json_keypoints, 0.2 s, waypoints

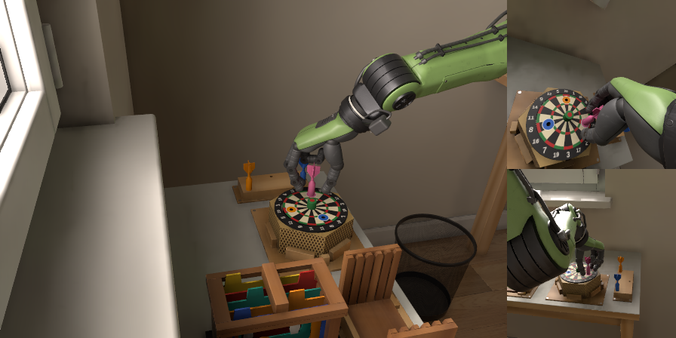R 373 -353 836, -1 4 -100, 80 -59 -3, 30, tips 15 24 124, 23 70 125, 6 70 125, -10 40 64. Base. Camera 686 269 1295, -26 -81 -53, -95 30 2
{"arm": {"points": [374.7, -357.3, 955.8, 353.4, -337.8, 836.6, 393.6, -367.6, 835.1], "thumb": [15.2, 24.5, 124.3], "index": [23.3, 69.7, 125.0], "middle": [5.8, 69.6, 124.9], "ring": [-10.1, 40.4, 64.1]}, "base": [0.0, 0.0, 0.000]}

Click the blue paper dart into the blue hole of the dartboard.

{"arm": {"points": [375.4, -358.0, 965.1, 353.7, -337.4, 846.2, 393.0, -368.2, 844.2], "thumb": [14.7, 24.4, 124.3], "index": [23.7, 70.2, 125.5], "middle": [5.8, 69.6, 124.8], "ring": [-10.1, 40.5, 65.6]}, "base": [-0.1, 0.0, 0.000]}
